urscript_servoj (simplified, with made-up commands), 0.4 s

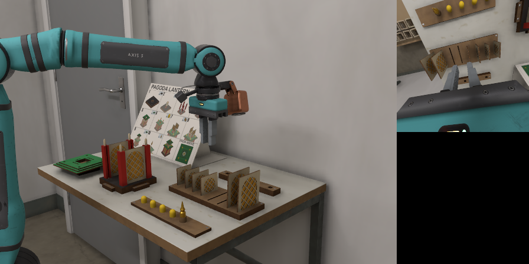R joints 17 -3 100 0 83 -30, 605 -166 189, 0 1 -100, -22 98 1, 21. Camera 22 -1142 502, 48 84 -25, 87 -50 -2
servoj([0.2985, -0.0461, 1.7376, 0.0064, 1.4543, -0.5219])
rq_move(206)

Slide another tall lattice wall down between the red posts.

servoj([0.4013, 0.0651, 1.6781, -0.0010, 1.3980, -0.6242])
